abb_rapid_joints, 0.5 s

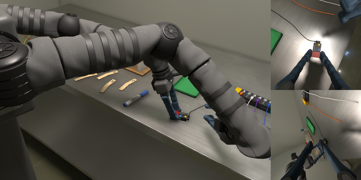R joints 94 13 125 78 52 148 70, 565 -432 94, 48 78 -41, -32 -28 -91, 22. L joints 75 -21 -89 49 -130 75 -9, 547 -304 20, 19 -33 -93, -86 -50 0, 29. Camera -75 -747 656, 55 59 -58, 74 -67 2
T_ROB_R: MoveAbsJ [94.3,12.9,124.9,77.6,52.5,147.5,69.7], vmax, fine, tool0;
T_ROB_R: g_MoveTo 22.2;
T_ROB_L: MoveAbsJ [75.5,-21.2,-89.2,48.7,-129.5,75.2,-9.3], vmax, fine, tool0;
T_ROB_L: g_MoveTo 28.9;

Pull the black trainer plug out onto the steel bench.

T_ROB_R: MoveAbsJ [92.9,10.9,125.0,78.7,54.9,147.2,69.7], vmax, fine, tool0;
T_ROB_L: MoveAbsJ [75.5,-19.8,-85.7,48.6,-126.4,76.0,-9.4], vmax, fine, tool0;
T_ROB_L: g_MoveTo 0.0;
